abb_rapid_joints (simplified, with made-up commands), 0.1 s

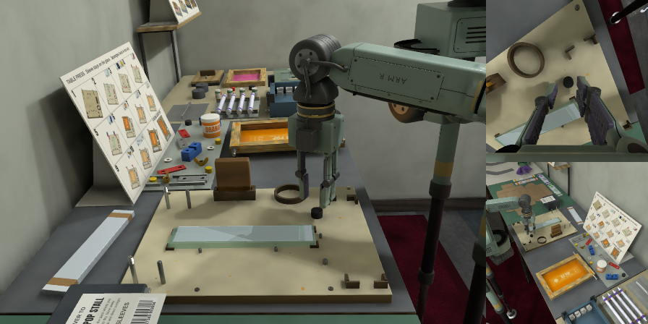R joints -109 99 69 134 69 98 92, 469 206 70, 0 1 -100, -87 50 0, 34. Torso joints 586. Base. Camera 529 888 454, 9 -90 -42, -100 -7 -7
MoveAbsJ [-109.0,99.0,69.3,134.4,69.2,98.2,91.5], v10, fine, tool0;
g_MoveTo 33.9;
Set_torso [586.2];
Set_base [0.0,0.0,0.0];

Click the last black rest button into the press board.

MoveAbsJ [-102.3,102.2,68.0,133.8,66.0,97.0,84.8], v300, fine, tool0;
